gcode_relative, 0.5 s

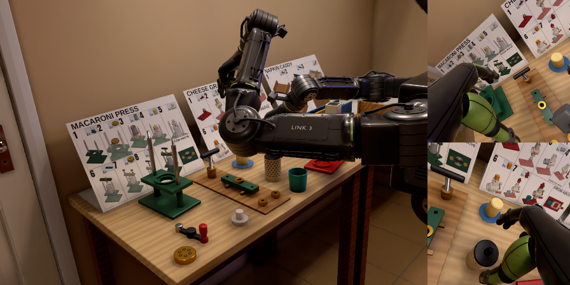R 546 -9 138, 5 15 -99, 97 -26 1, 85, tips 15 -3 124, 24 97 125, 7 97 125, -10 40 66, -21 39 60. L 536 144 330, 0 0 -100, -100 0 0, 96, tips 15 12 123, 23 -106 124, 6 -106 125, -10 -40 66, -22 -39 60. Base. Camera -205 918 611, 69 -62 -36, -69 -72 -8

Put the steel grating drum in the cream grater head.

T1 G91 G1 X-1.6 Y0.0 Z-37.6 A-0.3 B0.4 C0.0 S68.7
T1 M100 (thumb) -0.9 10.0 0.1
T1 M100 (index) 0.0 -7.8 0.0
T1 M100 (middle) 0.1 -8.9 -0.6
